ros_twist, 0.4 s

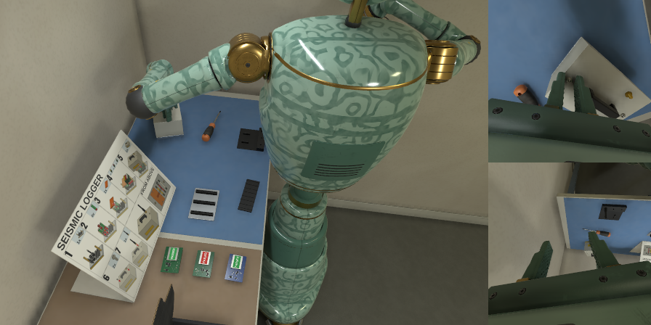R 397 -125 392, 24 47 -85, -97 1 -26, 58. L 301 519 108, 2 0 -100, 81 59 1, 16. Base. Camera -752 301 1040, 66 -6 -75, -4 -100 5

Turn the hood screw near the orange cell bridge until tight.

right_twist: {linear: {x: 0.000, y: 0.000, z: 0.000}, angular: {x: 0.00, y: 0.00, z: 0.00}}
right_gripper: {position: 0.058}
left_twist: {linear: {x: 0.000, y: -0.001, z: 0.000}, angular: {x: -0.04, y: 0.00, z: 2.09}}
left_gripper: {position: 0.016}
cmd_vel: {linear: {x: 0.000, y: 0.000}, angular: {z: 0.000}}
